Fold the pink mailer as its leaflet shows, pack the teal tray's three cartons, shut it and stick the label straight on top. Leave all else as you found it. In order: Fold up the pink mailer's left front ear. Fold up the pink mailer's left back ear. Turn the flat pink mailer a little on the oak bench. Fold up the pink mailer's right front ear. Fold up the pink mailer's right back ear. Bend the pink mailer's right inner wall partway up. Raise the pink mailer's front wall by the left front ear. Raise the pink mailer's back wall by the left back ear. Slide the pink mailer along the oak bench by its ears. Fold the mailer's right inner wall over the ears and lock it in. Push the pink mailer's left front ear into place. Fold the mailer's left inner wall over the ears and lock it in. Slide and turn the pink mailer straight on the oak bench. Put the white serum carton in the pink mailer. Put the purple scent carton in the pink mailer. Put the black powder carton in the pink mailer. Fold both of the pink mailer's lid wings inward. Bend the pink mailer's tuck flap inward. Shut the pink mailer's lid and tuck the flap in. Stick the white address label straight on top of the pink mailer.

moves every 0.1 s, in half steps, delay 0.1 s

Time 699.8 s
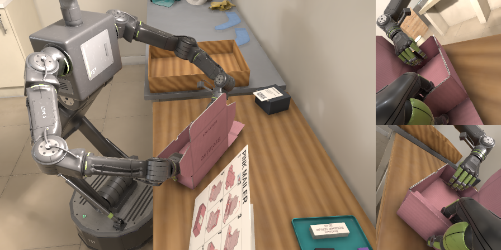C539 R485713436508598516544482588004t517534627i523555623m502552620r487556621l472560609e401654406 L515710489500599488555510583018t515470624i521437625m503436625r487436622l472434609e494656576

L494486510500498500500
L493484507
L493484507
L494488506
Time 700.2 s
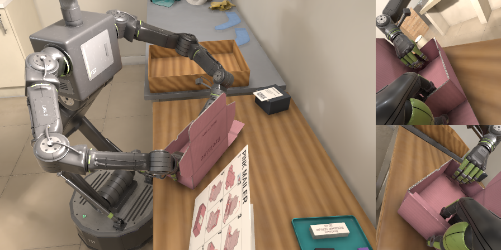C539 R485713437505599509544490589003t517534627i523554623m502551619r487556621l472560609e403652406 L514707490500599488554510583018t515470624i521437625m504437625r487436622l472434609e495654579

L495494504
hold
hold
L498486499r500502500l500502500
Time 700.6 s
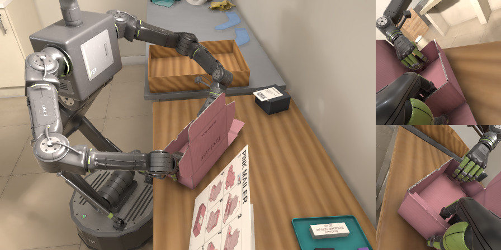C539 R485713437505599509544490589003t517534627i523554623m502551619r487556621l472560609e403652406 L513706491500599488554510583018t515470624i521437625m504437625r487436622l472434609e495653581

L494476494t501494498i500503499m500501499
L494472491t500498500i500502500m500502500
L493474493t501492498i500504499
L495482497t501485496i500508498m500504499
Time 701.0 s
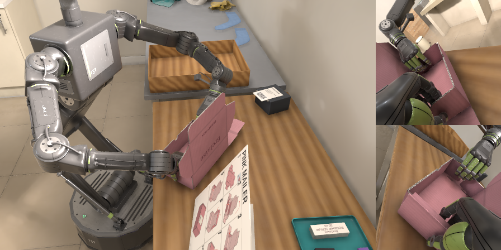C539 R485713437505599509544490589003t517534627i523554623m502551619r487556621l472560609e403652406 L512702489500599488554510583014t515467623i521439625m504438625r487438622l472436609e495652580

Lt502478492i499511496m501506498
Lt501486494i499508497
Lt499513504i500494502m500497501
L499498502t500507503i500497501m500499501r500506500l500506500
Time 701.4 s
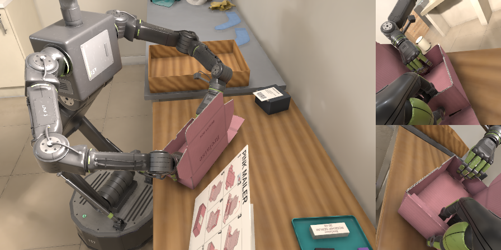C539 R485713437505599509544490589003t517533627i523553622m502550619r487556621l472560609e403652406 L512700489500599488554510583000t516457621i520444624m505441624r487438622l472436609e496651580

Lt502488496i500506498m500503499
R499498502500500500500 Lt504468484i499517493m500509496
Lt505467481i499518492m500510496r500502500l500502500
Lt504472484i500518492m500511496r500502500
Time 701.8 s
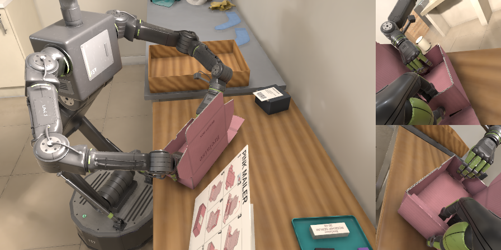C539 R485713437505599509544490589003t517533627i523553622m502550619r487556621l472560609e403652406 L512700489500599488554510583000t516455621i520444624m504442624r487444622l472442609e496651580

Ll500501500
Li498519492m501512495r500502500l500502500
Lt503471483r500502500
L498500503
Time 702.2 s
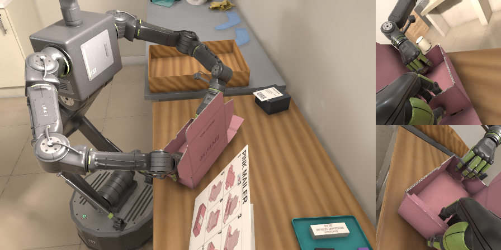C539 R485713437505599509544490589003t517534627i523553622m502550619r487556621l472560609e403652406 L512700489500599488554510583000t517456621i529446624m504443625r487446622l472444609e496651580

L500510504t503470483i491518491
L501520506
L502524504
L502524504
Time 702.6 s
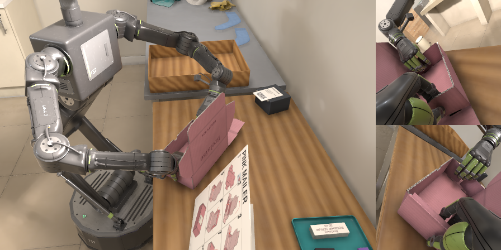C539 R485713437505599509544490589003t517533627i523553622m502550619r487556621l472560609e403652406 L513704489500599488554510583000t515455621i521445624m504442625r487447622l472444609e495652580

L502522501
L503522499
L504520498t506471483m501512494
L505518496
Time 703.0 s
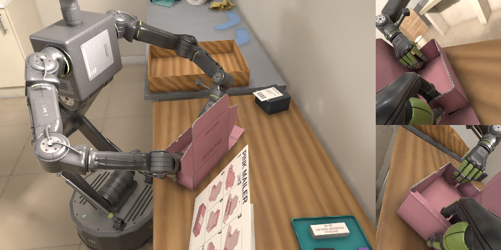C539 R485713437505600509544490589004t517533627i523554623m502551619r487556621l472560609e403652406 L513709489499599488554510583000t515456622i521445624m504442625r487447622l472444609e494655579

L503512499
L502512501501498498500
hold
hold
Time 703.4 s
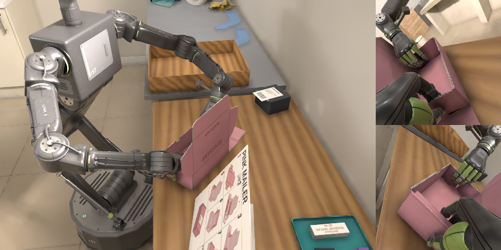C539 R485713437505600509545490589004t518533627i523554623m502551619r487556621l472560609e403652406 L514710489500599487554511583000t515456622i521445624m505442625r487447622l472445609e494656578

L499510502
L499512502
L502516501
L504520500
L504524500t507471483
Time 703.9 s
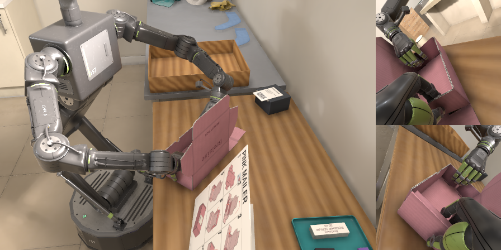C539 R485713437505600509545490589004t518533627i523554623m502550619r487556621l472560609e403652406 L514710489500599487554511583000t515456622i521445624m505442625r487447622l472444609e494656577

L503524499
L501520503
Lt505470482i499518492m499511495
hold
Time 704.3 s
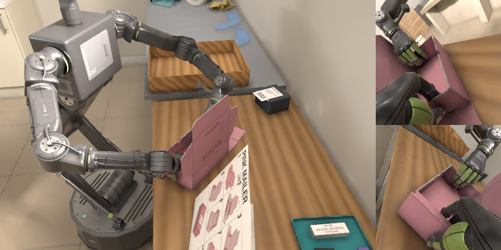C539 R485713437505600509545490589004t518533627i523554623m502550619r487556621l472560609e403652406 L515711488500599487554511583000t515455621i521445624m505442625r487446622l472444609e494657576

hold
hold
L502518501
Rt498517495i498504502m501502502r500499500l500498500
Rt500533487i498497499m502505504
